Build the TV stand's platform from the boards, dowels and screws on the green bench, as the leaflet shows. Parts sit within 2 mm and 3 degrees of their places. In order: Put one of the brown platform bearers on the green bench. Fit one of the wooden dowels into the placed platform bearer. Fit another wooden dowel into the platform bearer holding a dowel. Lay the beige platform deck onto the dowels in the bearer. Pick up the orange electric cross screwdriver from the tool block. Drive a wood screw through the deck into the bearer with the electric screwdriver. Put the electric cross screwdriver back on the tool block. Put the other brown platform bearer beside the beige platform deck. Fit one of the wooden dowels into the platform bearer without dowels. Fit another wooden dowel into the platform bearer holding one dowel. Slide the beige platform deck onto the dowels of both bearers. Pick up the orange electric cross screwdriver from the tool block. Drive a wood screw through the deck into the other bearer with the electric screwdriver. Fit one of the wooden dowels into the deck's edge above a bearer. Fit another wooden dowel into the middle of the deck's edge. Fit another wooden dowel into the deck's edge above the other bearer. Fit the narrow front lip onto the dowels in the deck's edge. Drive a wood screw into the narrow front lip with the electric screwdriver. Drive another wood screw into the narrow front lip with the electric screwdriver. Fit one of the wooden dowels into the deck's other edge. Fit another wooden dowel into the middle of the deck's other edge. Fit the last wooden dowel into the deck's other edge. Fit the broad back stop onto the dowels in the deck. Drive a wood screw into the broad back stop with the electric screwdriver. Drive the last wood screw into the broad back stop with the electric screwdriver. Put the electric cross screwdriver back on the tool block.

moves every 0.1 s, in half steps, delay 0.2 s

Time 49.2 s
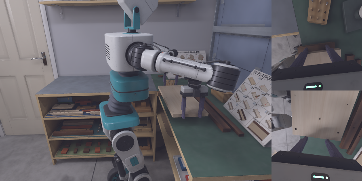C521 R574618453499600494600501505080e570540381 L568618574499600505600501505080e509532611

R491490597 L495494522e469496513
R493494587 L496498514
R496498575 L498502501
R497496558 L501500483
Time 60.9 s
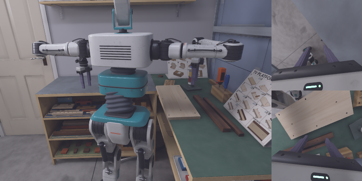C521 R599594527500600500548500588080e614531453 L396617579500600500547500588060e348532525

B508500501
R500500500 B520500500
B528500500
B524500500
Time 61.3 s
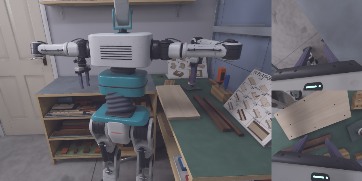C521 R599594531500600501546499589080e614531457 L395617579500600501546499589060e347532523

B512500500
L499498496
hold
hold
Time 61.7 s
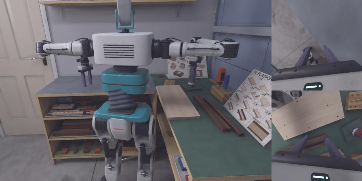C521 R601594540500600500546500589080e617531466 L397617588500600500546500589060e349532532

hold
hold
R503498500
R512492505500506500500
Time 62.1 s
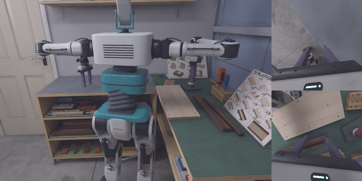C521 R601594539500600500546500589080e617531466 L397617588500600500546500589060e349532532

R525484510500514500497
R543472516500522500500
R561460522500530500500
R569456525500534500500
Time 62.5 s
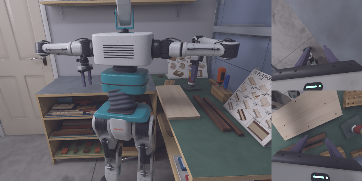C521 R604592541500600500552500585080e617530466 L397617587500600500546500589060e349532532

R573454527500536500495
R576456527500538497500
R574458528500538497500
R574460528499536498500
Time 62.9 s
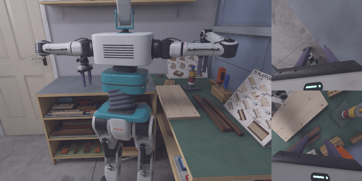C521 R620582546499600500573500569073e618530472 L397617588500600500546500589060e349532532

R577462528499536498497
R580468529500538497500
R580474529500538497500
R581484530500536497500
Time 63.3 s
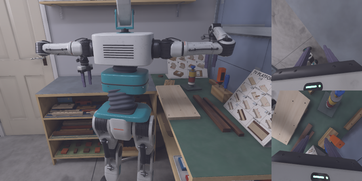C521 R636573553499600500589501546070e620529482 L397617588500600500546500589060e349532532

R583492532500536497496
R579502530500534497500e493486562
R568508526500532497500e490484556
R547512518502524496500
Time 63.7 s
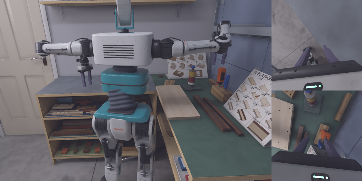C521 R654570559498600500598502519066e620528495 L397617588500600500546500589060e349532532

R528514511502516496500
R513512502499508496500
hold
hold
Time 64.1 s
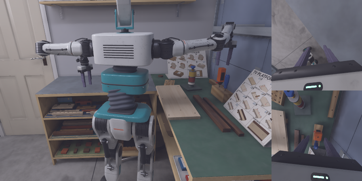C521 R662573562499600501600501503066e618526505 L397617588500600500546500589060e349533532

hold
hold
hold
hold
hold
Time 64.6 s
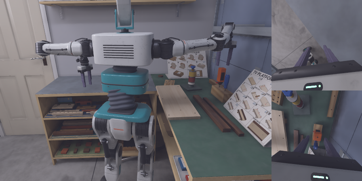C521 R662573562500600500600500503066e618526505 L397617588500600500546500589060e349533532

hold
R502500496
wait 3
R504514502
R508530503
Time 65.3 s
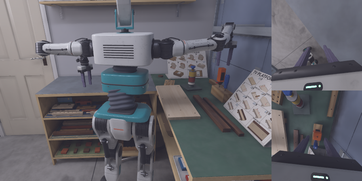C521 R662573562500600500600500503066e618526504 L397617587500600500546500589060e349533532

R505546503
R503554503
R503558500501502502500
R500558500
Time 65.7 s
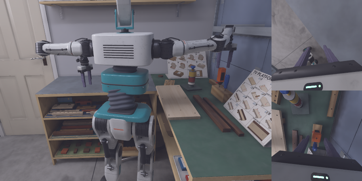C521 R663579562500600500600500503066e618528504 L397617588500600500546500589060e349533532

R500558500
R500556500
R500548500
R500536500
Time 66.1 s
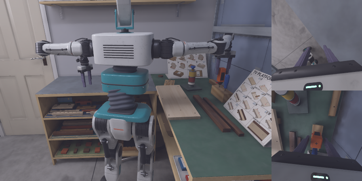C521 R664592562499600500600501502066e619532503 L397617588500600500546500589060e349533532

R500518500
hold
hold
R500500500500500500460
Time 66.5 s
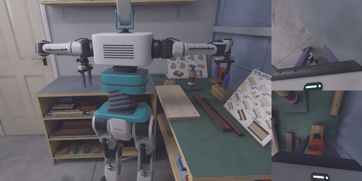C521 R664600562500600500600500502066e619534502 L397617588500600500546500589060e349533532

R500500500500500500460
R500500500500500500460
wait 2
R500500500500500500460
R500500500500500500490
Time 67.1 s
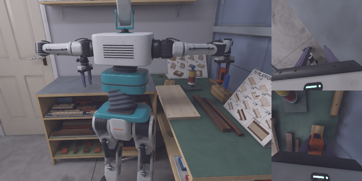C521 R664600562500600501600500502042e619534502 L397617588500600500546500589060e349533532

R500500500500500500490
R500500500500500500490
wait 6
R500482500
R500464500
R500446500
R498434501
